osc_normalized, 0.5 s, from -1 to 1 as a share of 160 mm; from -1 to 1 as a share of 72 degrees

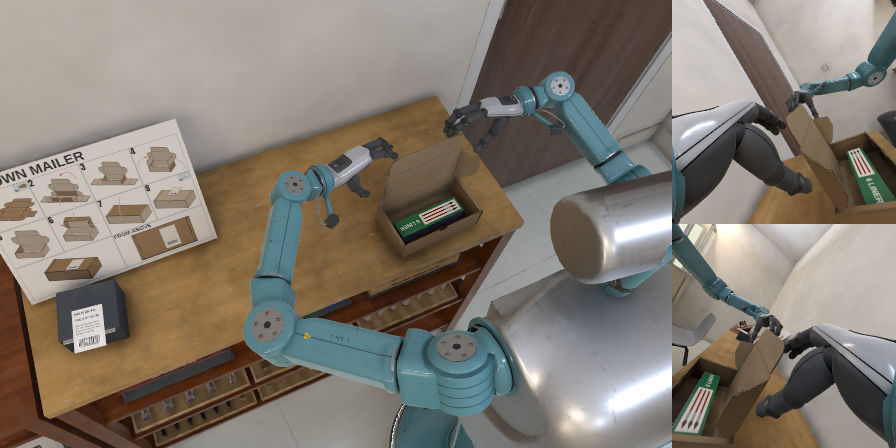R 552 -95 987, -6 67 -74, 26 73 63, 85, tips 15 -3 124, 21 97 125, 4 97 125. L 542 126 989, 0 -67 -75, -33 70 -63, 85, tips 15 3 124, 21 -97 125, 4 -96 125. Base. Camera -40 516 1964, 45 -23 -87, -40 -91 3

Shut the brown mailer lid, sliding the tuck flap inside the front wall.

[-0.069, 0.129, -0.038, 0.019, 0.028, -0.042, -0.77, 0.000, 0.000, 0.000, 0.000, 0.000, 0.000, 0.000, 0.000, 0.000, -0.063, -0.164, -0.044, -0.022, 0.025, 0.051, -0.79, 0.000, 0.000, 0.000, 0.000, 0.000, 0.000, 0.000, 0.000, 0.000, 0.000, 0.000, 0.000]
